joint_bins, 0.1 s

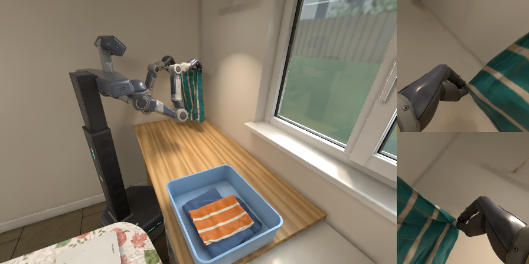R joints 12 64 -17 106 3 -73 14, 617 -181 1333, 84 0 -54, 54 0 84, 0, tips 12 37 124, 20 51 126, 5 52 126, -13 47 121, -28 49 109. L joints -38 61 14 99 -48 -57 0, 619 100 1334, 85 27 -45, -47 0 -88, 0, tips 15 -43 124, 21 -52 126, 5 -46 124, -12 -47 122, -27 -49 109. Torso joints 593. Base. Camera -425 -1165 1542, 65 61 -46, 68 -73 0

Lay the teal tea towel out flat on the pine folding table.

128 128 128 128 128 128 128 0 128 128 128 128 128 128 128 128 128 128 128 128 128 128 128 128 128 128 128 128 128 128 0 128 128 128 128 128 128 128 128 128 128 128 128 128 128 128 128 128 128 128
